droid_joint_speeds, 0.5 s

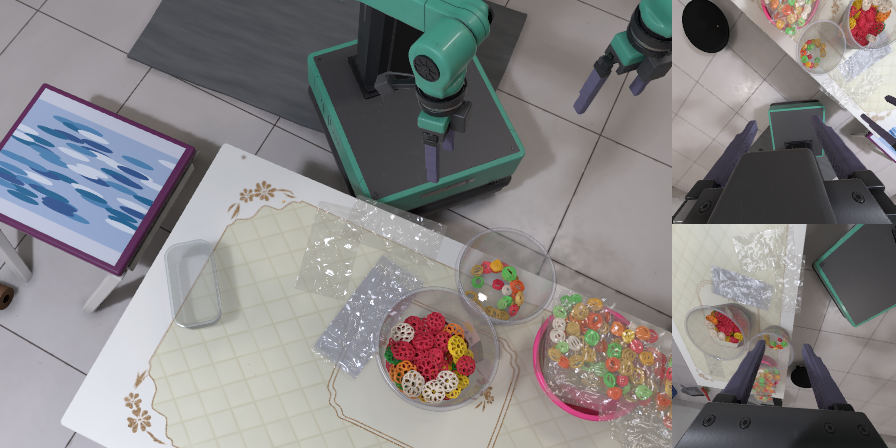R joints -16 18 -24 125 7 -90 -15, 353 -159 308, 21 7 -97, -69 71 -10, 54. L joints 62 39 -78 123 68 -96 80, 390 68 426, 0 0 -100, 0 -100 0, 80. Torso joints 711. Camera 753 -494 1282, -34 14 -93, 35 94 1

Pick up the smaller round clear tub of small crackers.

[0.39, -0.02, -0.35, -0.43, 0.07, 0.32, -0.36, 0.41, -0.04, 0.25, 0.05, 0.11, 0.02, 0.04, -0.13, 0.00, 0.000]
